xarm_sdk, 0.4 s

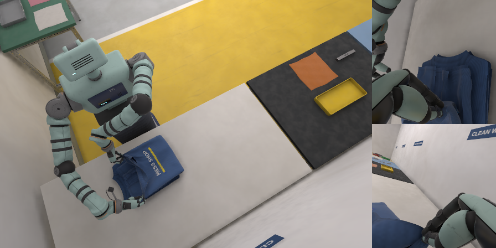R 623 -107 975, -8 58 -81, 67 63 39, 0, tips 11 29 103, 17 32 101, 3 39 105. L 368 -118 975, -1 37 -93, -88 44 18, 0, tips 8 -35 104, 15 -41 105, 3 -47 104. Base. Camera 766 97 2051, -32 17 -93, 52 85 -3
right.set_servo_cartesian([623.4, -106.6, 975.1, 154.3, -26.3, 145.0])
right.set_gripper_position(0)
right.move_thumb(11.1, 29.1, 103.3)
right.move_index(16.8, 32.3, 101.4)
right.move_middle(3.3, 38.5, 105.4)
left.set_servo_cartesian([367.6, -117.6, 974.8, 168.8, 18.8, -120.4])
left.set_gripper_position(0)
left.move_thumb(7.6, -34.6, 103.9)
left.move_index(15.0, -41.5, 105.0)
left.move_middle(3.0, -47.3, 104.4)
base.move(0.0, 0.0, 0.0)

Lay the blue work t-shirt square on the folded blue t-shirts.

right.set_servo_cartesian([625.0, -118.4, 961.6, 151.3, -28.4, 145.9])
right.move_thumb(16.5, 56.0, 91.2)
right.move_index(15.4, 21.0, 94.0)
right.move_middle(4.7, 27.8, 98.8)
left.set_servo_cartesian([367.8, -129.7, 962.4, 167.7, 20.9, -121.1])
left.move_thumb(13.7, -48.6, 98.9)
left.move_index(16.9, -30.6, 100.0)
left.move_middle(3.4, -43.7, 102.9)
